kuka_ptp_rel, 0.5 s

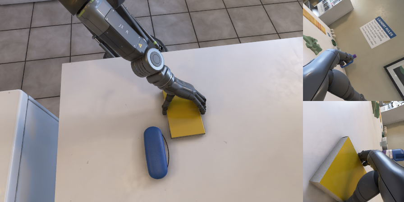R joints -44 133 11 92 26 0 54, 586 -415 11, 37 -35 -86, 70 71 2, 96, tips 15 -15 120, 21 112 121, 4 108 123, -12 108 121, -28 105 102. L joints 83 13 -51 126 7 -87 152, 465 -64 416, 50 -85 16, -87 -50 5, 96, tips 15 12 123, 21 -106 124, 4 -106 125, -13 -107 122, -28 -104 102. Torso joints 237. Camera 650 -682 639, -25 33 -91, 80 60 0

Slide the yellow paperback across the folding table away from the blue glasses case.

R: PTP_REL {A1 1.14, A2 -0.87, A3 0.02, A4 2.52, A5 -0.25, A6 -1.80, A7 -0.30}
R: GRIP(95.5)
R: SET_middle({middle_x 0.0, middle_y -1.1, middle_z 0.6})
R: SET_ring({ring_x -0.1, ring_y 1.3, ring_z -0.5})
R: SET_little({little_x 0.1, little_y -1.2, little_z 0.9})
